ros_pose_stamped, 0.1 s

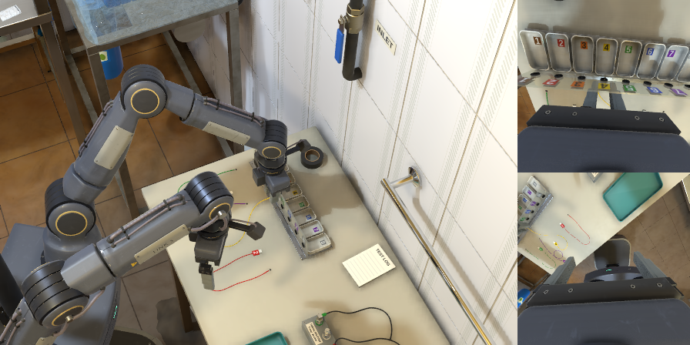R 440 69 302, 0 0 -100, 0 -100 0, 110. L 490 409 44, 0 0 -100, 57 -82 0, 20. Camera 690 -678 1711, -12 56 -82, 98 19 -1
right_pose: {position: {x: 0.4400, y: 0.0694, z: 0.3016}, orientation: {x: 1.000, y: 0.000, z: -0.001, w: 0.001}}
right_gripper: {position: 0.1100}
left_pose: {position: {x: 0.4901, y: 0.4090, z: 0.0438}, orientation: {x: 0.954, y: 0.300, z: -0.002, w: 0.000}}
left_gripper: {position: 0.0201}

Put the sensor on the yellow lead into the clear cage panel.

right_pose: {position: {x: 0.4400, y: 0.0694, z: 0.3015}, orientation: {x: 1.000, y: 0.000, z: -0.001, w: 0.000}}
left_pose: {position: {x: 0.4897, y: 0.4090, z: 0.0462}, orientation: {x: 0.954, y: 0.301, z: -0.001, w: 0.000}}
left_gripper: {position: 0.0202}
